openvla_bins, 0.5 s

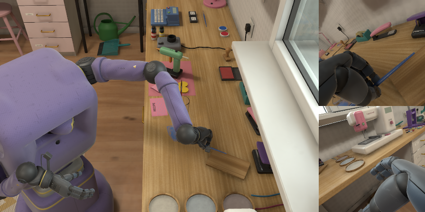R -274 282 1167, 73 6 69, 55 55 -63, 83, tips 17 -11 104, 26 92 107, 7 92 107. L 183 157 1293, 14 67 73, -51 68 -53, 2, tips 17 -30 105, 26 -48 106, 7 -48 106. Camera 1069, 0 -73 -68

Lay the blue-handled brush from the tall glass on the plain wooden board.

128 128 128 128 128 128 255 128 128 128 128 128 128 128 128 128 163 142 112 147 180 170 1 128 128 128 128 128 128 128 128 128
